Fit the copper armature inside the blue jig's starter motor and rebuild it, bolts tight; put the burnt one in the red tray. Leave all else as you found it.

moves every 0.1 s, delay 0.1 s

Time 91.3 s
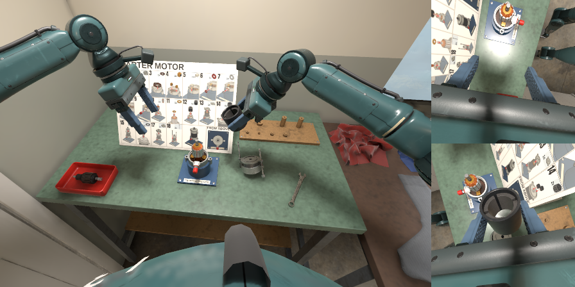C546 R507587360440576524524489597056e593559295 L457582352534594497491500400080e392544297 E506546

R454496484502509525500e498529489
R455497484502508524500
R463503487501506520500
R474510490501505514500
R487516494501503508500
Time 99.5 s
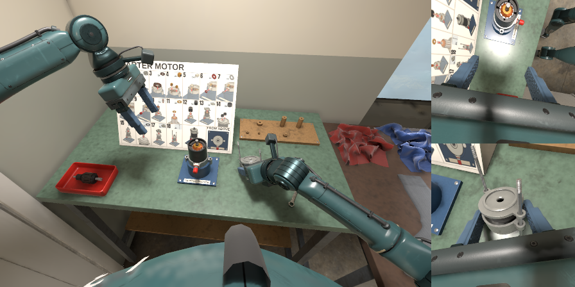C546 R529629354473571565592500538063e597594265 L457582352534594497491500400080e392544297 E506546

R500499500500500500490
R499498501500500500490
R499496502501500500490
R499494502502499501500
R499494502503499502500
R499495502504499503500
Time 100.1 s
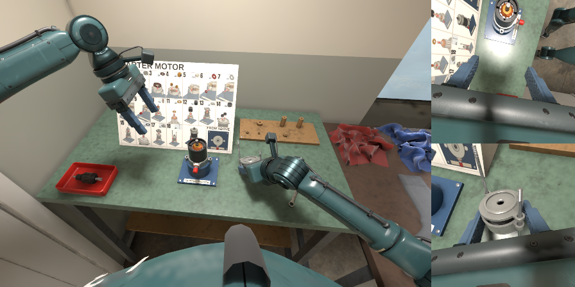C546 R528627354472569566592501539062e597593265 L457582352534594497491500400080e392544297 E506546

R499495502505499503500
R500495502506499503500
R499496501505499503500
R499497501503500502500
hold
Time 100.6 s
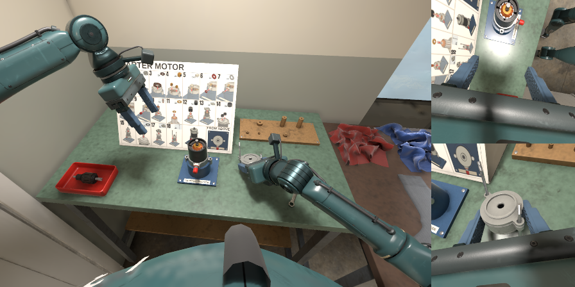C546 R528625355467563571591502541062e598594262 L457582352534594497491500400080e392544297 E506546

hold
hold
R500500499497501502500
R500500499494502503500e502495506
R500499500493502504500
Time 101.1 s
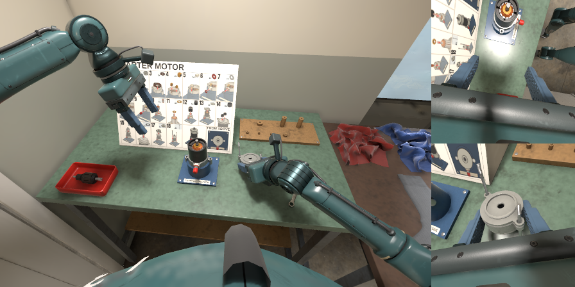C546 R528625355467563570592505539062e598594263 L457582352534594497491500400080e392544297 E506546

R500499500493502504500
R500499500493502504500
R499499500493502505500
R499500500493503505500
R499500499493503505500
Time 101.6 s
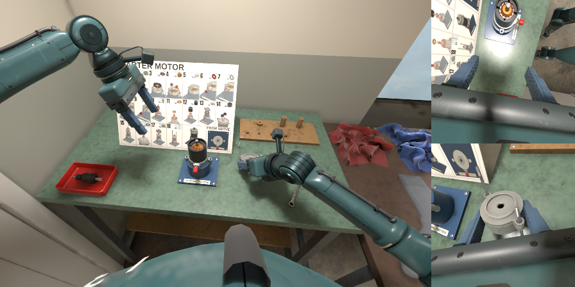C546 R528625355464569563592516535062e598592266 L457582352534594497491500400080e392544297 E506546

R499499499493502505500
R500500500493502505500
R500500500493502505500
R500500499493502505500
R500500499494502505500
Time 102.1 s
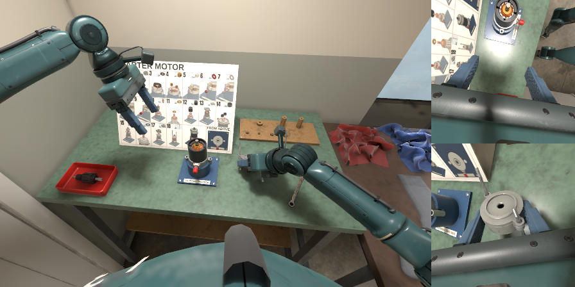C546 R527626355460574554592529528062e598591268 L457582352534594497491500400080e392544297 E506546

R500500500494503506500
R500499500494502507500
R500498500494502506500
R500498500495502506500
R499498500495502506500
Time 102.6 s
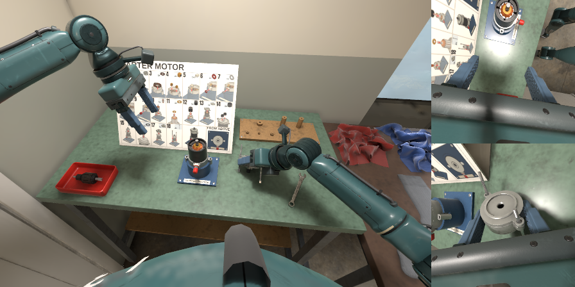C546 R527626355453575546588543519062e597591269 L457582352534594497491500400080e392544297 E506546

R500499500497501504500
hold
hold
hold
hold
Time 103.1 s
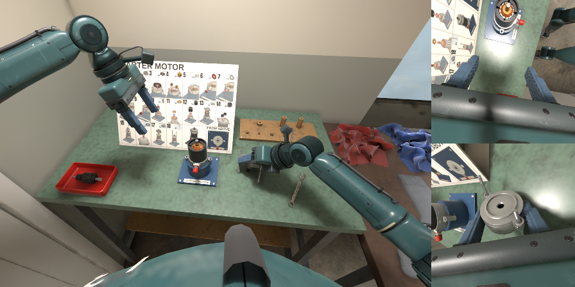C546 R527626355450575544586548516062e597591269 L457582352534594497491500400080e392544297 E506546

R500500499
R500501499
hold
hold
hold
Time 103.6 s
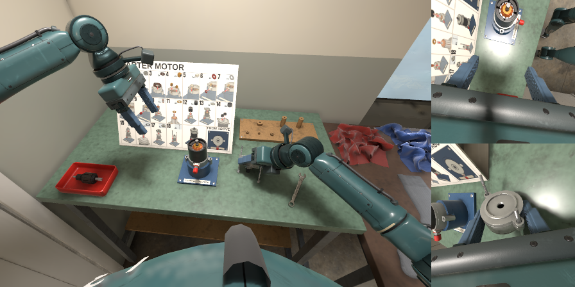C546 R527626355450575544586548516062e597591269 L457582352534594497491500400080e392544297 E506546

R500498500498501503500
R499498500496501507500
R499498500495501508500
R500497501495502508500
R500497500496501508500
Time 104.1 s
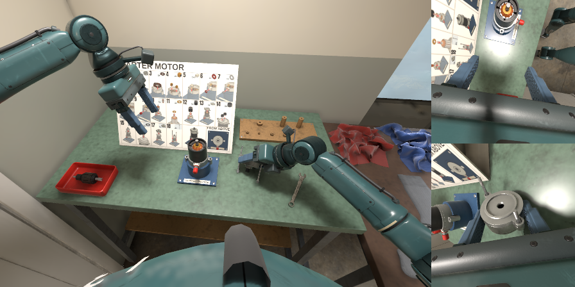C546 R527625355444572541582556512062e597591269 L457582352534594497491500400080e392544297 E506546

R499498500496501508500
R499498500496501508500
R499497500496501508500
hold
R500499500499500502500
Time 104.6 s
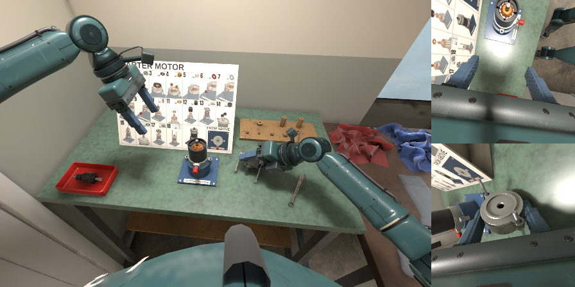C546 R527624355435566537573568506062e596592268 L457582352534594497491500400080e392544297 E506546

hold
hold
R500496499498499503500
R500492499495499506500 L502499499500499498500
R499490500494499508500 L511497494498495490500
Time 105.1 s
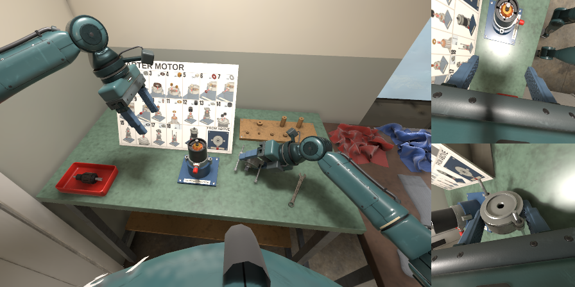C546 R526624355432565534570571504062e596592268 L457582352534594497491500400080e392544297 E506546

R499489500494499508500 L520495490496491481503
R499483500494502506500 L524493488495489477500
R499474500494506504500 L525492488495489476500
R498470500496508504500 L524492489496489476500
R498468498498508504500e510494499 L524493489496488476500
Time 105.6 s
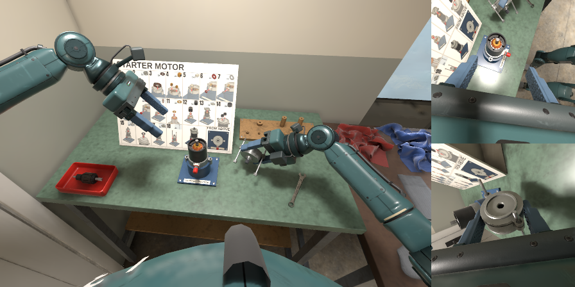C546 R526612355426560531561579491062e597590270 L470578347569572501509492401083e385550289 E506546

R496465495500509503500 L524493490495488476500
R495463494502509503500 L524493491495489476500
R494463494503510503500 L524493492495489476503e493511485
R495462494503510503500 L524494492495489476500
R495461493503510503500 L524494493496489476500
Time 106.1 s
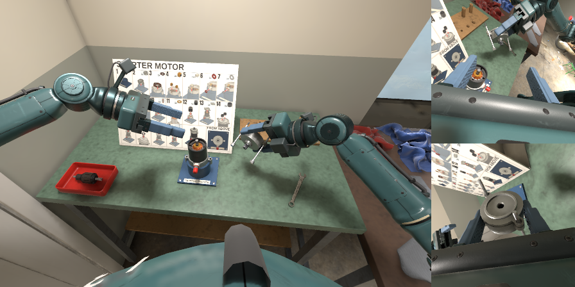C546 R523595352430556544555582484062e601588268 L482575342591540512522478405086e382556281 E506546

R495462493503510503500 L526494493496488476500
R495462493503510503500 L528495493495488476500
R495462493503510504500 L529496493495489477500
R494463493503509503500 L529498495496489477500
R495465494503508503500 L527499496496489477500
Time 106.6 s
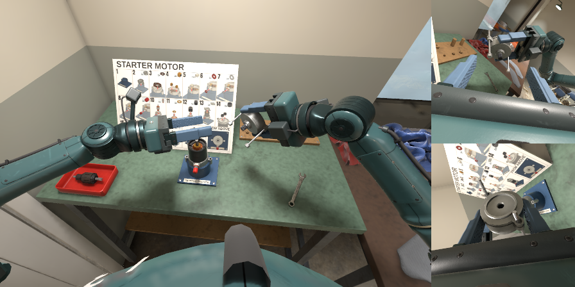C546 R521575348436549559546586479062e602587269 L497572339595500530528459413086e385572275 E506546

R497477496502506502500 L523500497496489479500
R499491498 L520500497496491482500
L515501498497494487500
L510501499498496492500
L505500500500498496500
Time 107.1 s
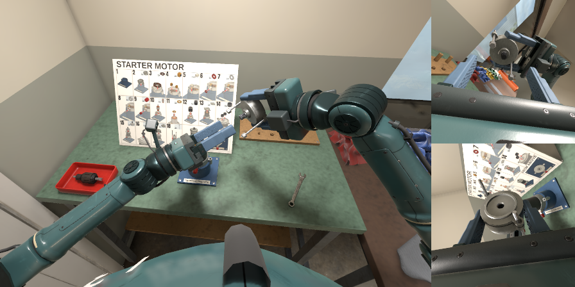C546 R520567346439546565543587478062e599586272 L507573337584473546525444421086e406599262 E506546

hold
R500500500 L500500499500500500500
hold
hold
L507496504499500501496
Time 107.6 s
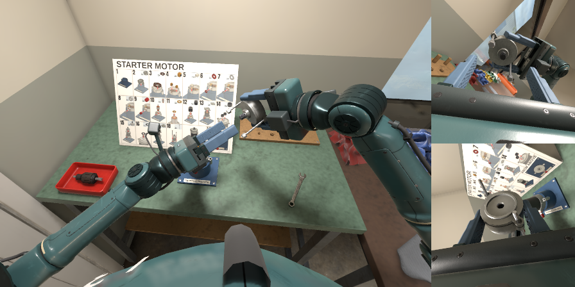C546 R520567346439547565543587478062e600586272 L508573337583471547525444421086e409602260 E506546

L514493509499499501495
L516493510
L516494509499500500500
L515494508
L515495508500500500497
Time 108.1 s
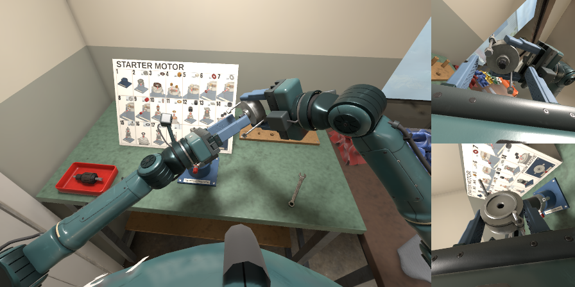C546 R520567346439547565543587478062e600586272 L516569342583472548526443422081e413600270 E506546

L514496507
L512495506
L508497505
L505498503
L503499502
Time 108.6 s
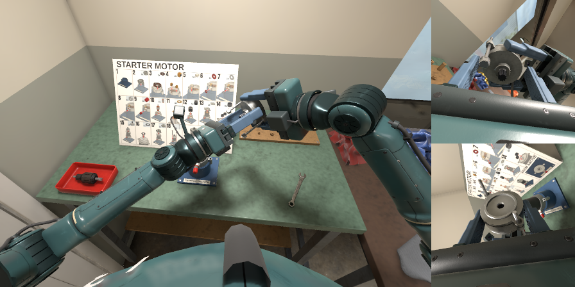C546 R520567346439547565543587478062e600586272 L522567345583472548526443422078e417599276 E506546

hold
hold
hold
L502499501500500500497
L505498503
L507498504501500500500
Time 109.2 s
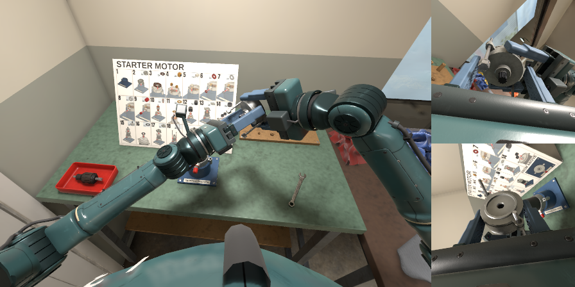C546 R520567346439547565543587478062e600586272 L523567346583472548526443422075e418599277 E506546

L507498504501500500497
L506498504
L505498503
hold
L501499500
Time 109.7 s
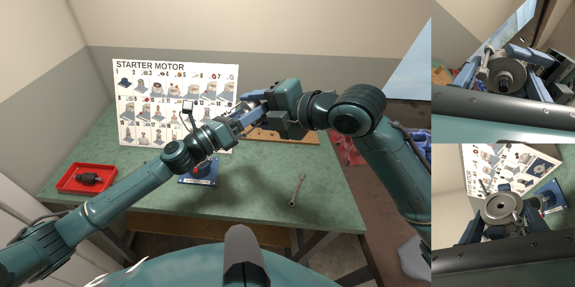C546 R520567346439547565543587478062e600586272 L526566348583471548526443422072e421599279 E506546

hold
L500500500500500500460
L500500500500500500460
L500500500500500500460
L500500500500500500490
L500500500500500500490
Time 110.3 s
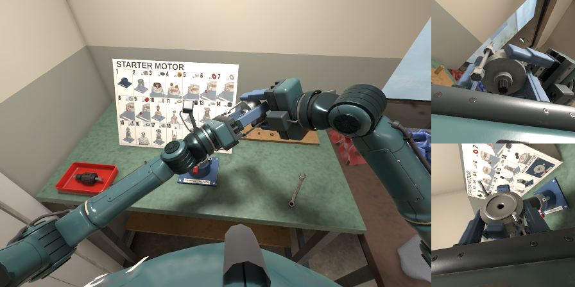C546 R520567346439547565543587478062e600586272 L526566348583472548526443422063e421599280 E506546

L500500500500500500490
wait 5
R500500500501500500510
hold
R500500500500500500500
hold
hold
R504499502501502499500
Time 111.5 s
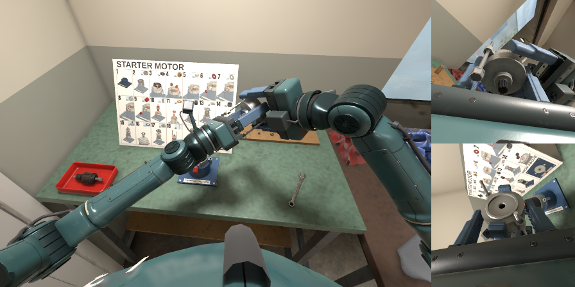C546 R520567347439546565543588478072e600586272 L526566348583472548526443422062e421599280 E506546

R508498503502505499500
R509496503503506498500
R509496503503506498500
R509497504502506498500
R508497503502505499500
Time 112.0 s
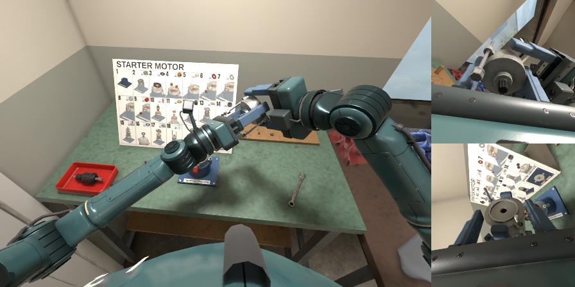C546 R523565348446545571544587478072e600587272 L526566348583472548526443422062e421599280 E506546

R504497502
R502499501501501500500
hold
hold
R499500499500500500460
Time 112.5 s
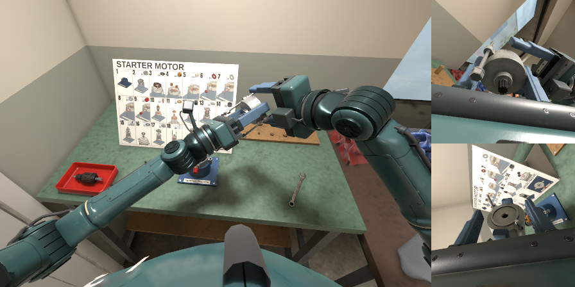C546 R526565349450544575543587478072e600587271 L526566348583472548526443422062e421599280 E506546

R499500499500500500460
R500500500500500500460
R500500500500500500460
R500500500500500500490
R500499500500500500490
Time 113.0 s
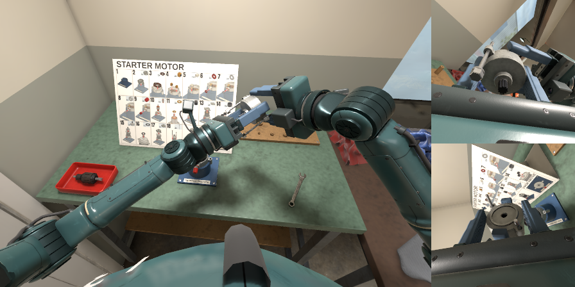C546 R525565349450544574543587478061e600587271 L526566348583471548526443422062e421599280 E506546

R500499500500500500490
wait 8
R501499501
R502498502
L500500499
hold
hold
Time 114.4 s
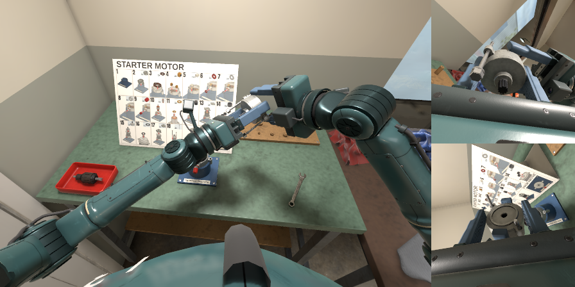C546 R526565349450544574544587478061e600586271 L526566348583471548526443422062e421599280 E506546

R502498502
R503498502
hold
R503498502
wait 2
R500499501
R498500500
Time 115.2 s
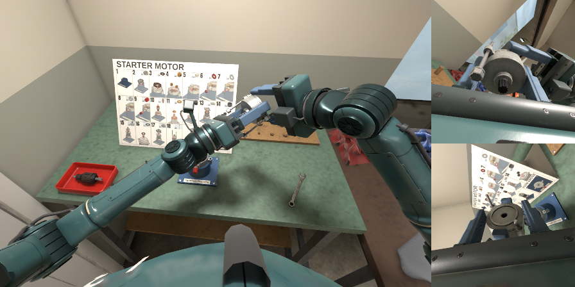C546 R526565349449544574543587477061e601586271 L526566349583471548526444422062e421599280 E506546

R497501499
R496501498
R495501498
R494501497
hold
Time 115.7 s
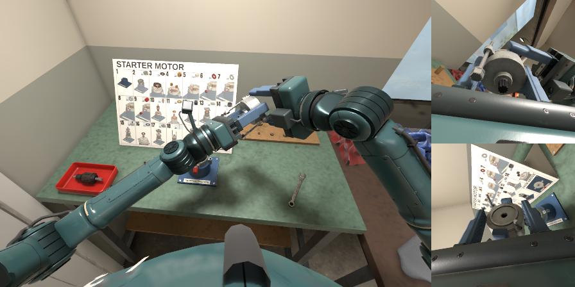C546 R525565349450544575544587477061e600587271 L525566348583471548526444422062e421599279 E506546

hold
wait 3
R499499500
R501498501
R502498502
R501499501500500501515
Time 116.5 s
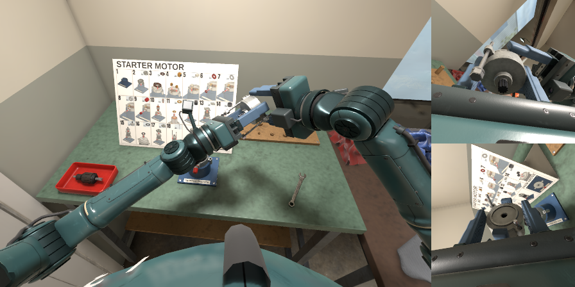C546 R525565349450544574544587477061e600587271 L526566348583472548526444422062e421599280 E506546

hold
hold
hold
R501500500 L499499500
R506498503 L494501497
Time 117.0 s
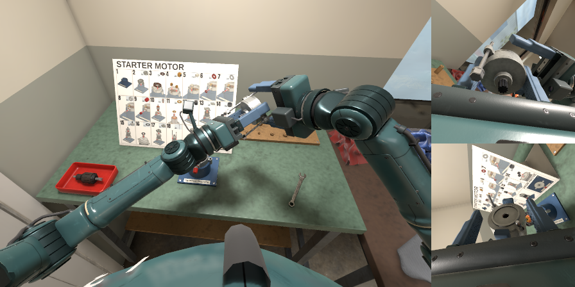C546 R525564349450544575543587477076e600587271 L526566348583472548526443422062e421599280 E506546

R510496506501499499500 L488503493
R507495506506493497500 L484504492
R501495504510487496503 L484504493
R498496502514484495500 L488501495502502502500
R497496500516481493504 L491500497503504504500
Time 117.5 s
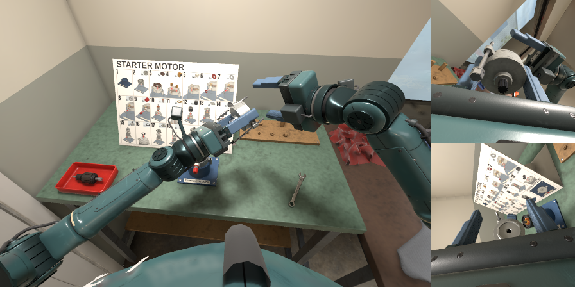C546 R528562352440537571550587497079e605584269 L519568345584472547526445421062e415599274 E506546

R495497499516480492500 L493499498504506506500
R495496499517480493500 L495498499505506506500
R495496499517480493500 L495497500505506506500
R495497498517480493503 L494497500505506507500
R494497498517480493500 L493498500505506507500
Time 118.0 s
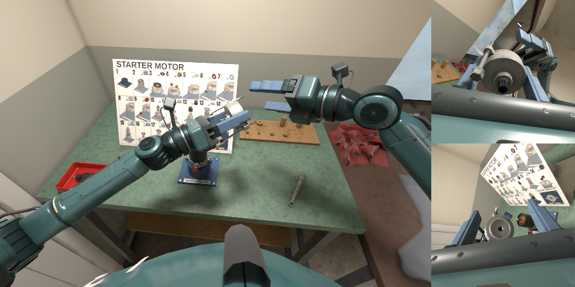C546 R525560351423527557554575538083e611579267 L516567344591478536523453415062e408593278 E506546

R494497497517480493500 L494498500505506506500
R494498497517480493500 L494497500505506506500e490484510
R494498497517480493500 L494497500505506506500e490483510
R494498497517480493500 L494498500505506507500
R495498496517480493504 L494498500505506507500
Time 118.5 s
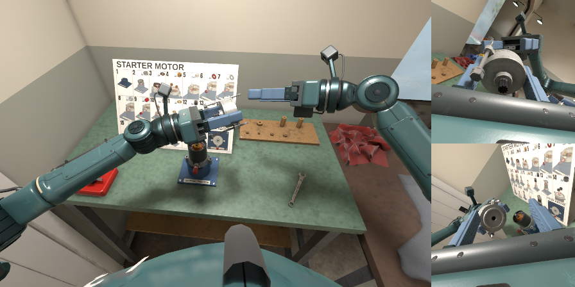C546 R522559350409524534541550576083e608579272 L512567344596487524518464408062e402585284 E506546

R496498496517480493500 L493498500505506506500
R496499497517480493500 L493497500505506506500
R496500498516480493500 L494497501506506506500
R496500497516481493503 L494498500505506506500
R497500497515483493500 L494498500504505506500
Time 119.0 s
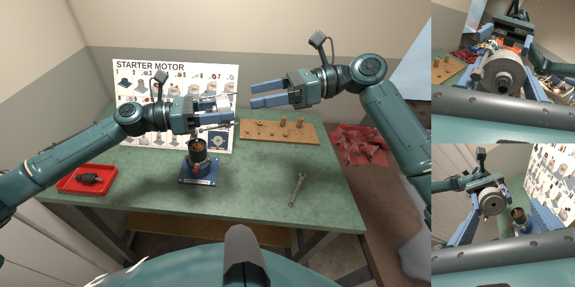C546 R520559348405530504509516598090e599575283 L509566344599498511510476403062e399577288 E506546

R498500498513485494500 L495498500504505505500
R498500499509489496500 L496499500503504503500
R499500499506493497500 L498499500502502502500
hold
hold
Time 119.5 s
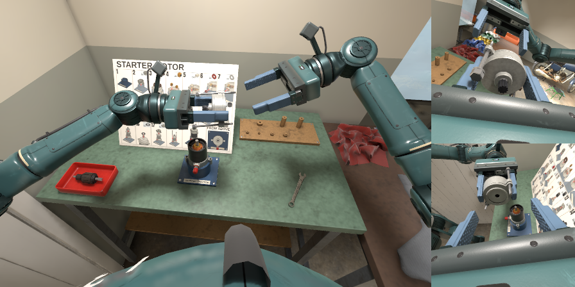C546 R519559348408537492492500600090e595571289 L507565344600504505506481402062e398574290 E506546

R500500500500500500500 L500499500
hold
R499500500 L499499500500501501500
R497505499500503500500 L498500500503504506500
R495510499500505499500 L496502501507507511500
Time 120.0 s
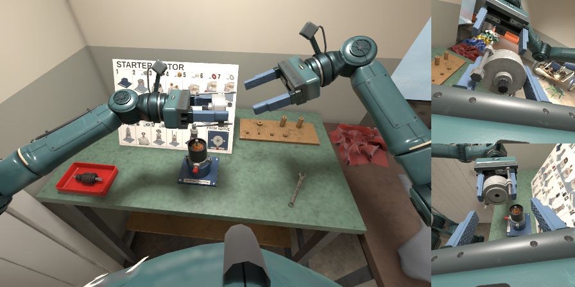C546 R519559348408537493492500600090e595571289 L507565344600505504505482402062e398574290 E506546

R494512499500506498500 L495503501508508513500
R493512499499506499500 L495503501508509514500
R493512499499506499500 L495502501508509514500e503478514
R494512499500506499500 L495502501508509514500
R494511498500506499500 L494503501508508514500
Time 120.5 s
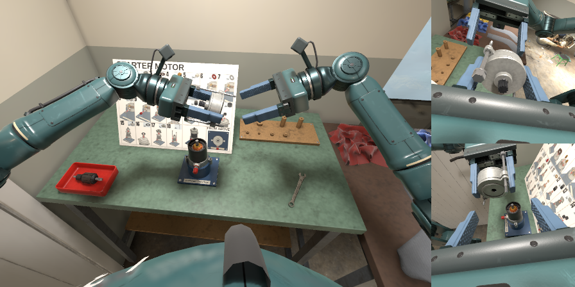C546 R516566347408540503503501600090e596575285 L504567345595530491491496400062e399564297 E506546

R494512498500506498500 L494503502508508514500
R494512499500505498500 L494502502508509514500
R494512499500505499500 L494502502508509514500
R494511499499506499500 L493502502507508514500
R494511499499506499500 L493502502507508513500
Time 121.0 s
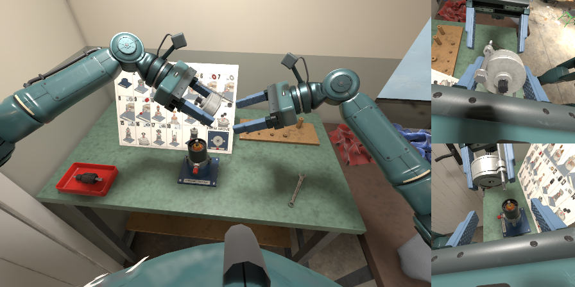C546 R512572346410542512514501599090e598579281 L501569346581556482475506403062e403555304 E506546

R494511499500506499500 L493502502508509513500
R494512498500506498500e504503495 L493502502508509514500
R494512498500506498500e504503495 L493501503508508514500
R494511499500506499500e501504495 L493501503508509514500
R494512499500505499500 L492501503508509514500
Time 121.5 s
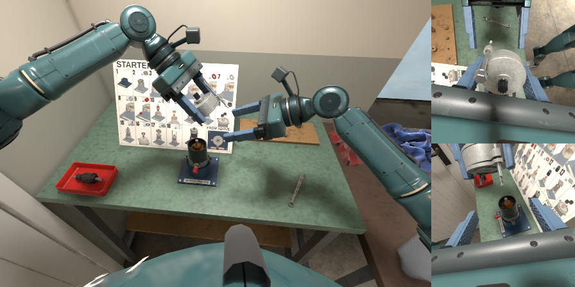C546 R509578346413544522525501597090e599581278 L497570347560577481457511410062e409547309 E506546

R494512499500505499500 L492501503508508514500
R494512498500506499500 L492501504508508513500
R493511498500506499500 L492500504508509513500e511483506
R494512499499506498500 L492500504508509514500
R494512499499506498500 L493500504508509514500
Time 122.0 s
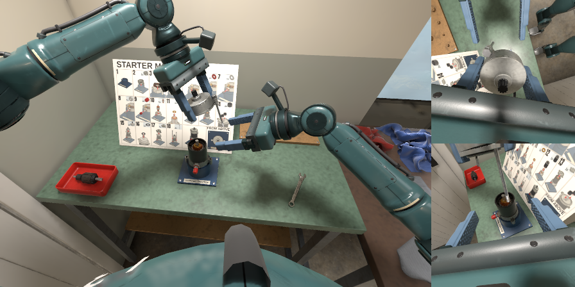C546 R505585345417546532536501593090e598585275 L492571349532594486439509421062e416537313 E506546

R494512498500506499500 L493500504508508514500
R494511498500506499500 L492500504508508514500
R494511498500506499500 L493499503508509513500
R494512498500505499500 L494501503507508513500
R494512499500505499500 L495506503505506510500
